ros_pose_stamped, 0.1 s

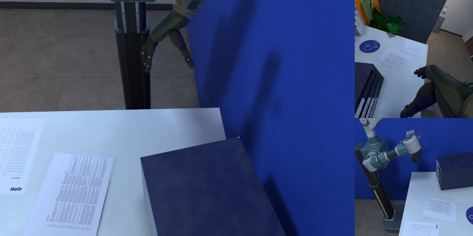R 386 117 378, 35 17 -92, -15 -96 -23, 96, tips 15 -12 123, 21 106 124, 4 106 125, -13 107 122, -28 104 102. Camera 932 63 885, -59 10 -80, 8 99 6
pose: {position: {x: 0.3860, y: 0.1170, z: 0.3784}, orientation: {x: -0.975, y: 0.094, z: -0.171, w: 0.104}}
gripper: {position: 0.0960}
thumb: {thumb_x: 0.0149, thumb_y: -0.0120, thumb_z: 0.1231}
index: {index_x: 0.0211, index_y: 0.1056, index_z: 0.1242}
middle: {middle_x: 0.0039, middle_y: 0.1063, middle_z: 0.1253}
ring: {ring_x: -0.0125, ring_y: 0.1067, ring_z: 0.1216}
little: {little_x: -0.0282, little_y: 0.1044, little_z: 0.1022}

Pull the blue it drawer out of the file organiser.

pose: {position: {x: 0.3959, y: 0.1185, z: 0.3655}, orientation: {x: -0.959, y: 0.175, z: -0.187, w: 0.122}}
